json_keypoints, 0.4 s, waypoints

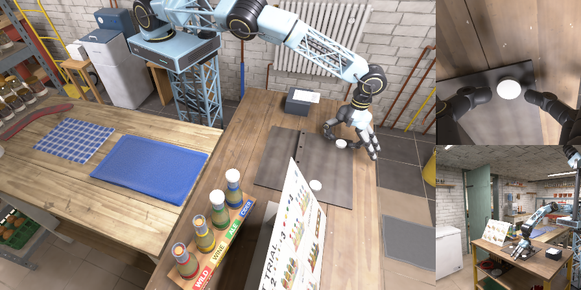R -49 920 24, 12 0 -99, -5 100 -1, 50, tips 0 -38 160, 30 125 157, 0 36 162, -30 125 157. Base. Camera 743 1008 776, -47 -48 -74, -65 76 -8
{"arm": {"points": [-63.4, 920.2, 143.2, -47.0, 884.7, 24.4, -50.2, 955.1, 23.8], "thumb": [0.0, -37.9, 160.1], "index": [30.3, 124.8, 156.7], "middle": [0.0, 35.9, 162.5], "ring": [-30.3, 124.8, 156.8]}, "base": [0.0, 0.0, 0.000]}

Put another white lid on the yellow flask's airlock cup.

{"arm": {"points": [-63.1, 918.8, 132.8, -46.7, 883.5, 13.9, -49.9, 954.5, 13.6], "thumb": [0.0, -38.1, 160.1], "index": [30.3, 124.4, 156.3], "middle": [0.0, 36.4, 162.5], "ring": [-30.3, 124.9, 156.3]}, "base": [0.0, -0.2, 0.000]}
